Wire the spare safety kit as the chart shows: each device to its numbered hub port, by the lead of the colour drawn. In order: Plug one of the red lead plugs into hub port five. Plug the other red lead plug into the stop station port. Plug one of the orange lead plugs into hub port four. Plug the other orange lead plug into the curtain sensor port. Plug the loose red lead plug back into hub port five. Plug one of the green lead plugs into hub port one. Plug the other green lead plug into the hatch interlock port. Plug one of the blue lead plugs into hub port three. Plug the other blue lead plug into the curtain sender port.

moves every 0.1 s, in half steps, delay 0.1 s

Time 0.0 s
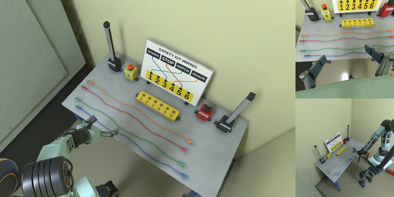C562 R442762346536577552590485459138e435633266

hold
B501502500
B503508500
B507516500
B510523500
B512528501
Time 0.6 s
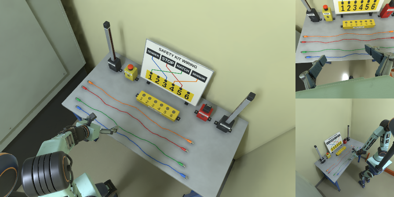C562 R441762353536577552590485459138e433633272

B513531501
B514531500
B513530500
B512526500
B509521500
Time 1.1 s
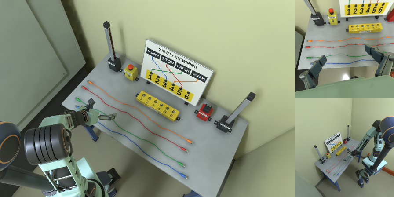C562 R437762370536577552590485459138e430633290

B506514500
hold
hold
hold
hold
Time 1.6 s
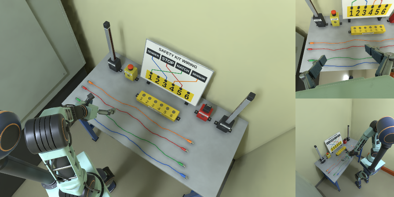C562 R436762374536577552590485459138e429633294

hold
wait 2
R500498500
Re497508483
R500500500e494516473
Re494518473
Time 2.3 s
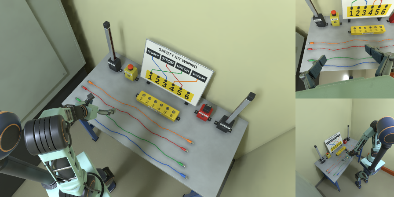C562 R436762374536577552590485459138e428635291

R500500500
hold
hold
hold
R514506493499506502460
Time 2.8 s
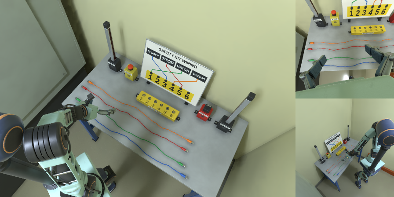C562 R436762374536577552590485459138e428636289

R532510488498514504460
R550516481498522505460
R562522475498528505460
R569524472498532505460
R572524471498536505460
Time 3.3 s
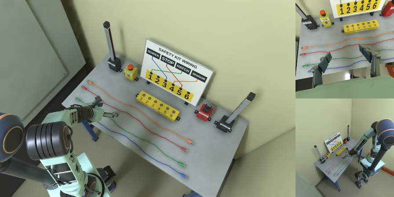C562 R450766368543580542580488441085e431637292

R575524470499536506460
R575524470500536504472
R576522468499536502500
R575522470500536500500
R573520469500534500500
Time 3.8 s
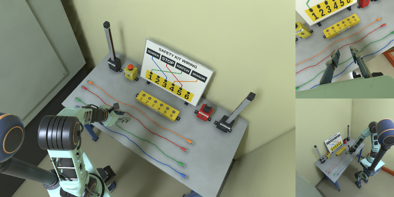C562 R469772361550582527558491419042e437639298

R575520470501536498500
R573520469501536498500
R573520469501536498500
R575518470500536496500
R573518469500534496500
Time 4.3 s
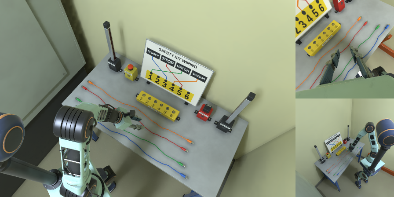C562 R489778352557582508527491404042e445644306

R573520469502536496500
R573520469502536496500
R573522469502534495500
R573524469501534492500
R575526470501534492500
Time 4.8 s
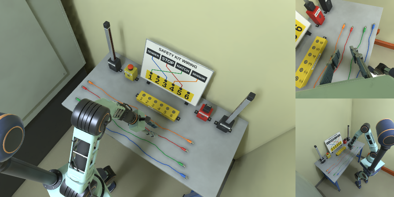C562 R509784344560579489494492401042e455651314

R575528470502534490500
R573528469501534487500
R572530471502532486500
R569530474502530486500
R564528474501528487500
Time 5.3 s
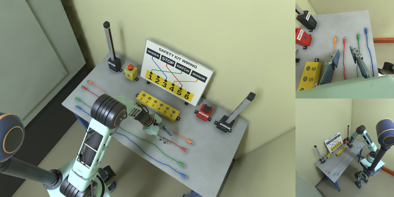C562 R529792335562573470461495408042e466663324

R552522477502522490500
R539516482501518492500
R527510488501512494500
R515508496502506496500
R505504498
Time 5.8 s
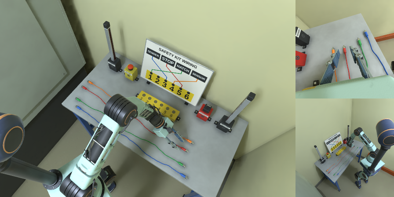C562 R541797331561569460445499416042e472671327

R503500499
R503500499500500500500
hold
hold
hold
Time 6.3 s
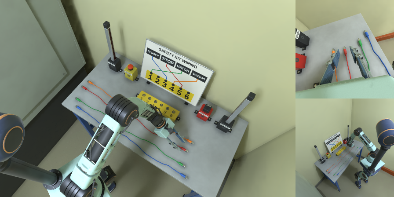C562 R542797330561569460445500417042e472671327

R505512498500500500488
R514524498
R520536494500502500500
R523540493
R518540493
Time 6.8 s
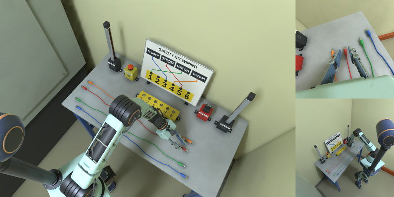C562 R545804329560569459444500417030e476678330

R512534497
R505524498
R503512499
R500506500
hold
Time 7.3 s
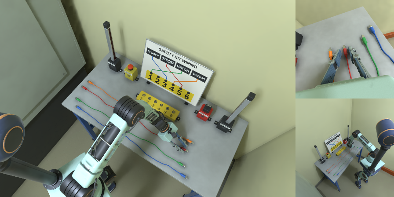C562 R547810328560569459444500417030e478682331

R500502500
hold
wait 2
R500500500500500500470
hold
hold
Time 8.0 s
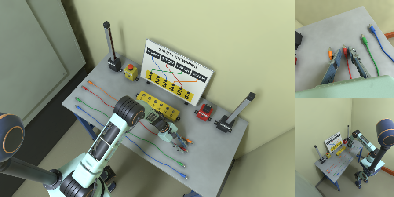C562 R547810328560569459444500417024e478682331

hold
hold
hold
hold
hold
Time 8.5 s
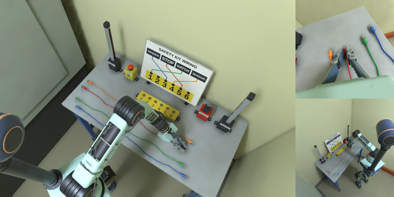C562 R547810328560569459444500417013e478683331

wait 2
R500478500
R499458502503502499500
R496448509514506498500
R494450515526512496500
R493450521532514497500
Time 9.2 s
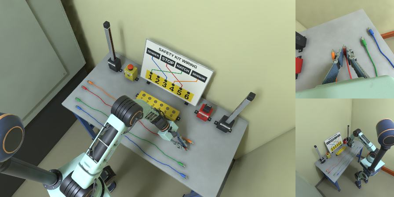C562 R547802330560570463442507419013e475673326

R490456522534514498500
R489460524534516498500
R490466526533516499500
R491472531534518502500
R488478532533518504500
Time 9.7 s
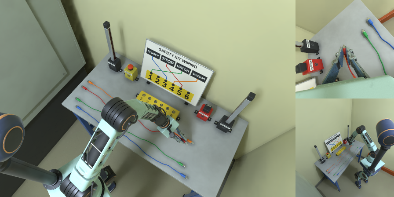C562 R544791337557579478431532435013e470661317

R487484534532518506500
R486488536532518508500
R487490538531520509500
R485492539531520509500
R486492537532518508500
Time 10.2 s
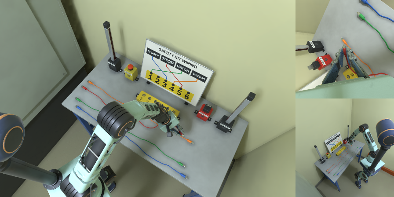C562 R540787346549587493419543461013e469656311

R486492537534518508500
R486492537533520510500
R487492538531520509500
R487490538531518509500
R486492537531518509500
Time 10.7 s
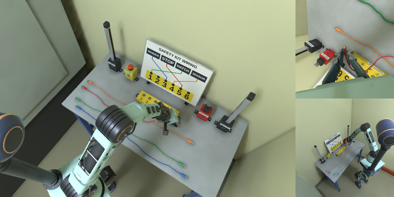C562 R536784358542590513410543494013e469654307

R486492537532518508500
R485492539532518508500
R485490539533520510500
R486490537531520509500
R486490537531518509500
